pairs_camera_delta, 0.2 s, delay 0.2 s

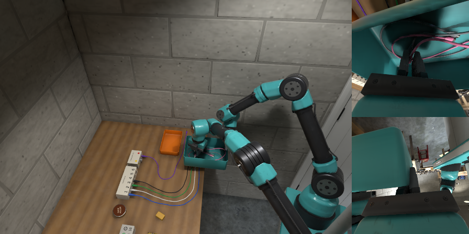R 292 175 1386, -8 99 6, 99 9 -12, 3. L 120 202 1404, -1 77 64, 84 35 -41, 11. Camera 2021, -2 -73 -68

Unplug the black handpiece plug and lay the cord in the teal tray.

R: position x=+0 y=-1 z=+0 rotation rx=-0.1 ry=-0.3 rz=+0.4 grip=-2 | L: position x=-1 y=-5 z=-5 grip=+9
